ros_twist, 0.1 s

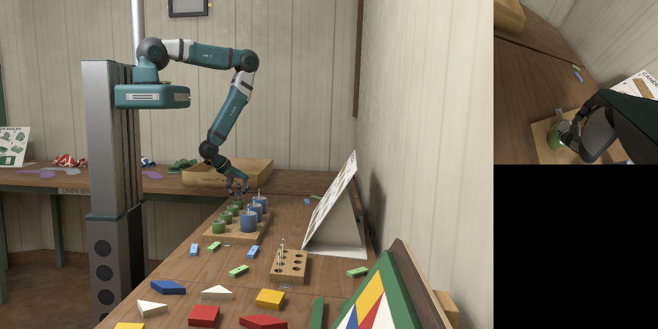R 338 155 71, 6 3 -100, 90 44 7, 0, tips 18 38 106, 19 51 108, 7 44 64. Base. Camera 534 -1296 456, -11 98 -17, 99 11 0

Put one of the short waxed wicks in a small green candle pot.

twist: {linear: {x: -0.001, y: -0.003, z: -0.024}, angular: {x: 0.00, y: 0.00, z: 0.00}}
gripper: {position: 0.000}
thumb: {thumb_x: 0.000, thumb_y: 0.000, thumb_z: 0.000}
index: {index_x: 0.000, index_y: 0.000, index_z: 0.000}
middle: {middle_x: 0.000, middle_y: 0.000, middle_z: 0.000}
cmd_vel: {linear: {x: 0.000, y: 0.000}, angular: {z: 0.00}}
